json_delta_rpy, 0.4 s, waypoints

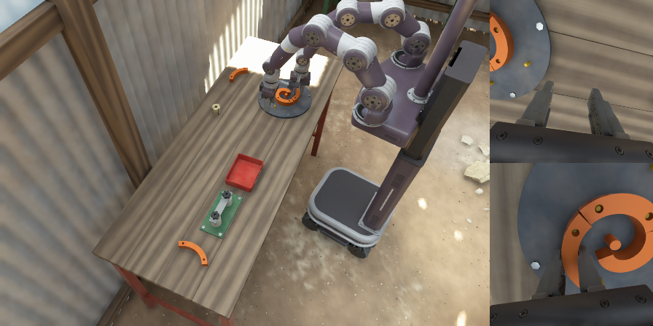R 457 -8 857, 0 0 -100, 87 49 0, 22. L 488 215 947, 0 1 -100, -22 98 1, 51. Base. Camera -103 1251 2161, 33 -47 -81, -82 -57 -1

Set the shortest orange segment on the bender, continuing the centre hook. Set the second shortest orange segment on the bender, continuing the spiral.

{"right": {"position": {"x": 0.0, "y": 0.2, "z": -4.6}, "rotation": {"roll": 0.1, "pitch": -0.1, "yaw": 0.0}, "grip": 0.00}, "left": {"position": {"x": -2.4, "y": 4.5, "z": 0.0}, "rotation": {"roll": 0.0, "pitch": 0.0, "yaw": 2.0}}, "base": {"forward": 0.0, "left": 0.2, "turn_left": 0.0}}
